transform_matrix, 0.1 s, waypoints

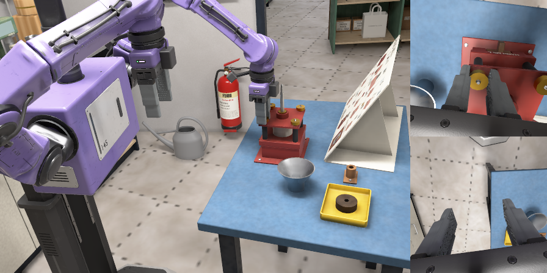R 339 -152 368, 0 0 -100, 0 100 0, 66. L 506 215 140, -1 0 -100, 22 98 0, 25. Base. Camera 634 -855 710, -24 83 -50, 97 22 -11
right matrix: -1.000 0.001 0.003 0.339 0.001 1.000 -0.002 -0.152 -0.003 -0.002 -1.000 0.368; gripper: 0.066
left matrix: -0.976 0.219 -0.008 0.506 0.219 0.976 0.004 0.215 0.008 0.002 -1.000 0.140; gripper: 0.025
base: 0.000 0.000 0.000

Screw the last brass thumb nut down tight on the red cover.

right matrix: -1.000 -0.003 0.005 0.340 -0.003 1.000 -0.003 -0.151 -0.005 -0.003 -1.000 0.368
left matrix: -0.515 0.857 -0.008 0.507 0.857 0.515 0.002 0.213 0.006 -0.006 -1.000 0.141; gripper: 0.000
base: 0.000 0.000 -0.001
